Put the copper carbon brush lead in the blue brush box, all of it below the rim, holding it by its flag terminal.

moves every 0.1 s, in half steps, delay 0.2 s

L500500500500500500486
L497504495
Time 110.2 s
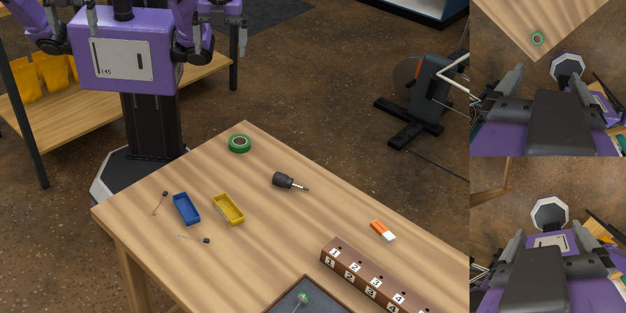C541 R396645544500600500401500511094e334625589 L492639509500600500401500511094e461623577

L493512486497502499476
L482528471494502502500
L472544452489504502486
L459562433488506503500
L451574417483508504486
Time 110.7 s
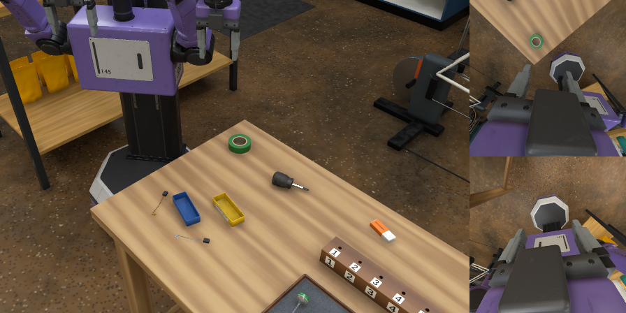C541 R396645544500600500401500511094e334625588 L491642506500600498401500512053e460623576

L446584406481508504500
L443588403481508504486
L443590403481508504500e477524474
L442590401479508505500e494516480
L442590401479508505500e508510483
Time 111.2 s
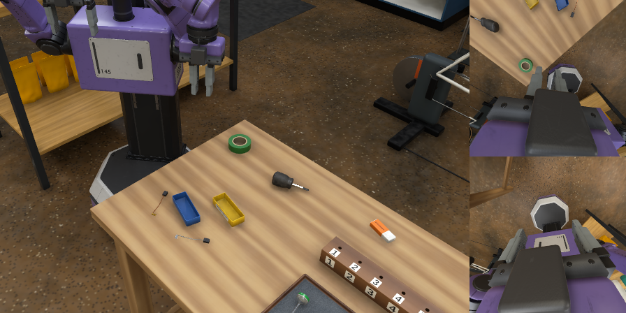C541 R396645544500600500401500511094e334625589 L481657489497599487401499517024e452629570

L443588403479510505500e514512478
L442586404478510503500e511518470
L443584406479510505500e511524466
L444584408479508505500e507532461
L445582409481508504500
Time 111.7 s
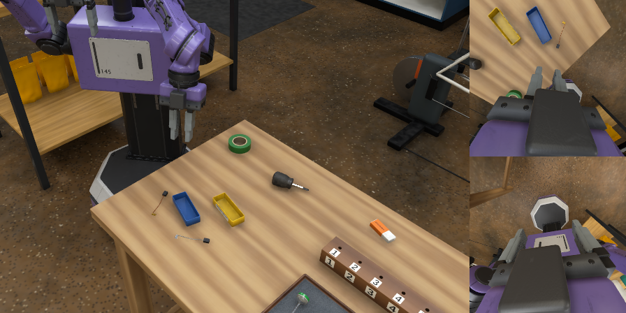C541 R396645544500600500401500511094e334625588 L469676469493596474403499524024e453632565

L450576416481506504500
L454568422483506504500
L463554438486504505500
L474538455489504502500
L485522474
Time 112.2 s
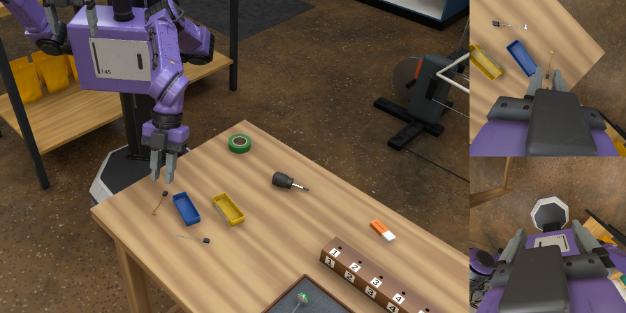C541 R396645544500600500401500511094e334625589 L459692452489592463404500529024e454640556

L491510487496502501500
hold
hold
hold
L498506494
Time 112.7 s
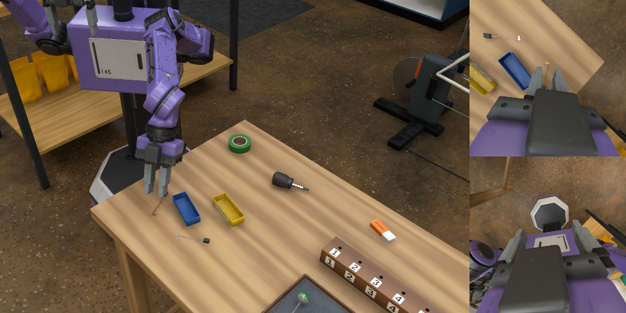C541 R396645544500600500401500511094e334625589 L456696447488591460405500530024e454645552

L495510489
L494522480500502500500
L491528472500504500500
L490536468
L489540469498504501500
L490538475
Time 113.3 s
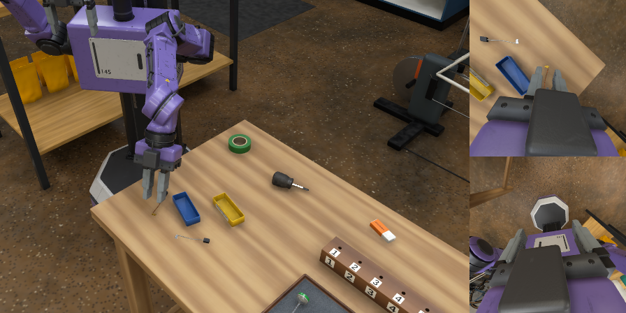C541 R396645544500600500401500511094e334625589 L455699444487591460405500531024e455648550

L492532481
L497522488
L498514494
L499508498
hold
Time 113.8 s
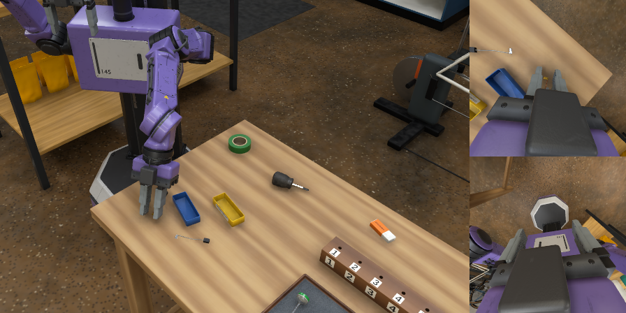C541 R396645544500600500401500511094e334625589 L453706439486591460405500533024e457655545

hold
L500504500502500499485
hold
hold
L500504500500502500497
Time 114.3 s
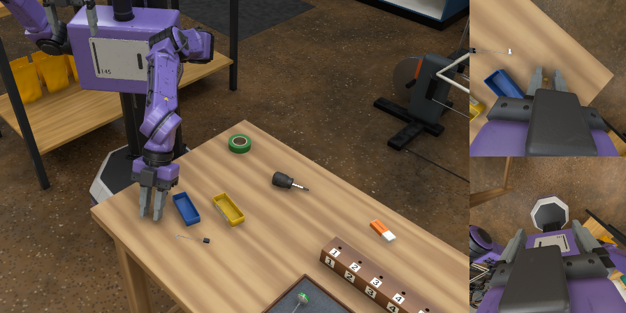C541 R396645544500600500401500511094e334625589 L453707439486590460406500533015e457655545

hold
hold
L500504500500500500507
hold
hold
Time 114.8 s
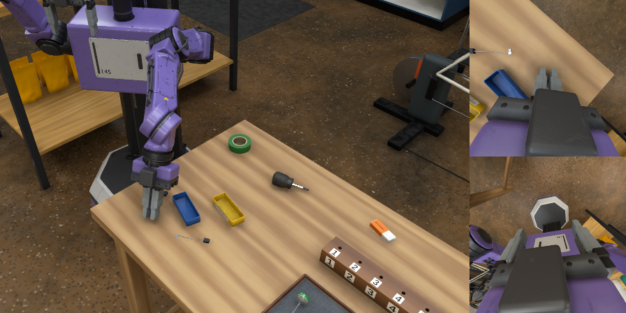C541 R396645544500600500401500511094e334625589 L453707439486591460406500533009e457655545

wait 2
L500498500
L500490500
L500472500498502501500
L501452502497504502500
L505432504492506503500
L509420503491506504500
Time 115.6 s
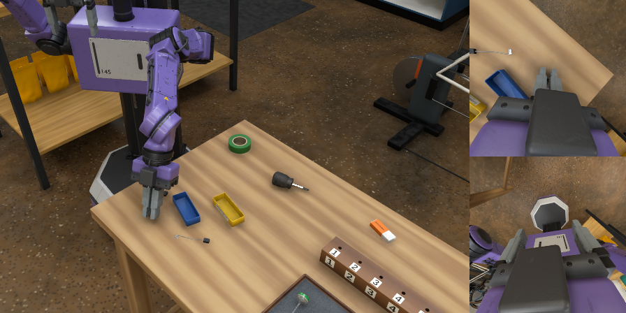C541 R396645544500600500401500511094e334625589 L453705439486591460406500533010e457655545

L516414506489508505500
L526414509487510506500e515460521
L536426514487510506500
L546438517487510506500
L551458518489508505500
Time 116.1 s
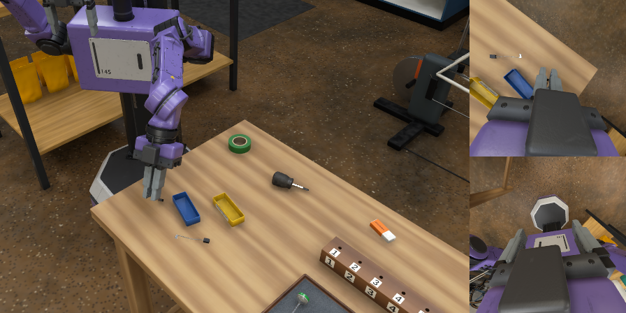C541 R396645544500600500401500511094e334625589 L455690440481587455408500538010e460648548

L551474518491508504500
L543488517492506503500
L532496512
hold
hold
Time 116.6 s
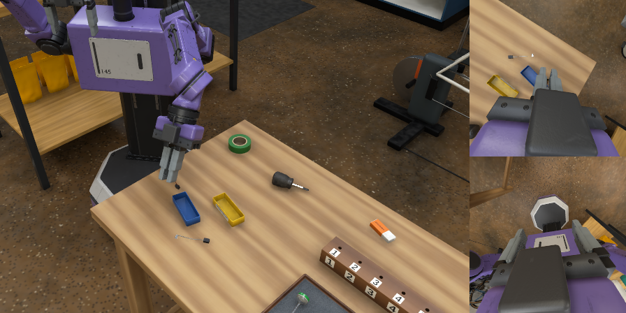C541 R396645544500600500401500511094e334625588 L465681443475583449410500544010e464640554

hold
hold
hold
hold
hold
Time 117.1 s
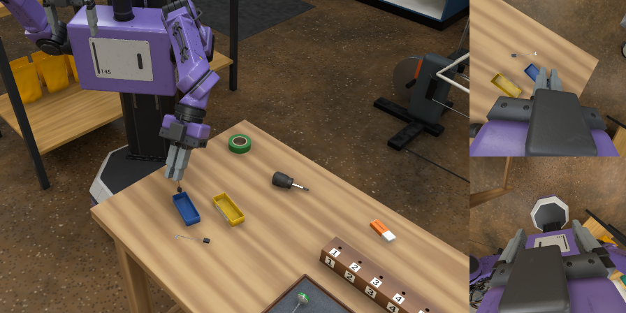C541 R396645544500600500401500511094e334625589 L467681444475582449410500544010e465639555

hold
hold
hold
hold
L501508502
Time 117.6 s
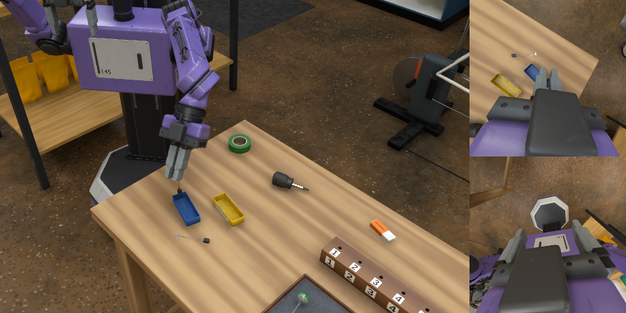C541 R396645544500600500401500511094e334625589 L467681444475582449410500544010e465639555

L501518504
L498528508
L497534509
L496532508
L499528503
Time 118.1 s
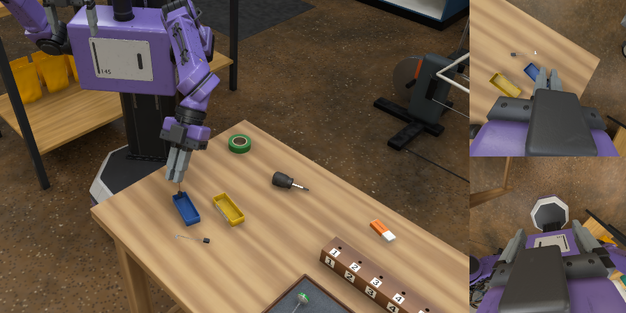C541 R396645544500600500401500511094e334625588 L467684445475582449410500544010e464638555

L509522492
L521518478
L531516467
L536518461
L537524458
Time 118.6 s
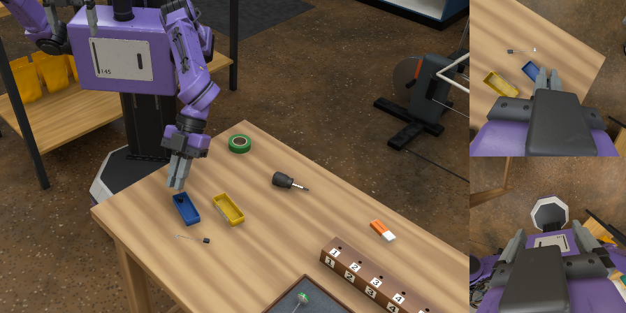C541 R396645544500600500401500511094e334625589 L468689444475582449410500544010e464639554

L532530459
L525536466
L516540474
L507536488
L500530500
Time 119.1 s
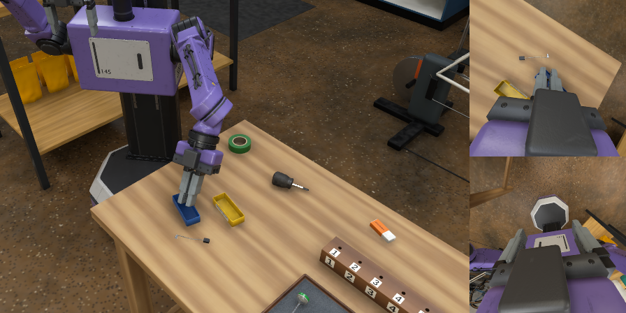C541 R396645544500600500401500511094e334625589 L474694437475582449410500544010e471649546

L497524509
L495522513
L495516511
hold
hold
